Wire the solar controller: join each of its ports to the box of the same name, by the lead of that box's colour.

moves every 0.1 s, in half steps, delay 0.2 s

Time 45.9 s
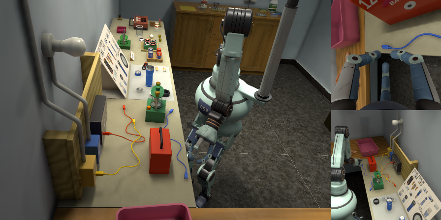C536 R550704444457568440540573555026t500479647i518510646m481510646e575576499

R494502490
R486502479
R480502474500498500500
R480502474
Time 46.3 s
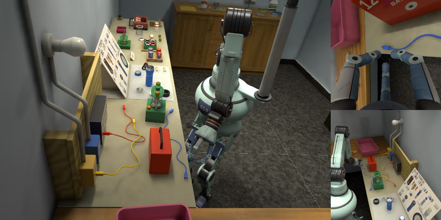C536 R549704443457568440540573555026t500479647i518510646m481510646e575576499

R480506474
R483508473500498500500
R484512475
R485518481500498500500
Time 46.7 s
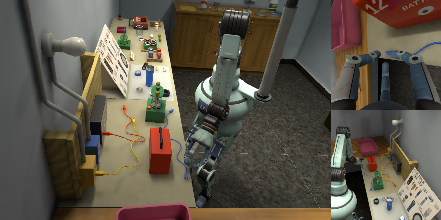C536 R545705437458568440539573556026t500479647i518510646m481510646e573578498

R490526488500498500500
R497530494
R499528497
R499524497
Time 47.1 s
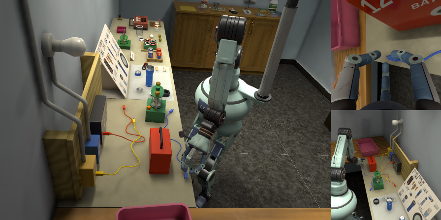C536 R542709433459568440538573556026t500479647i518510646m481510646e571582495

R500518500
R502512501
R500508500
R500506500m500501500
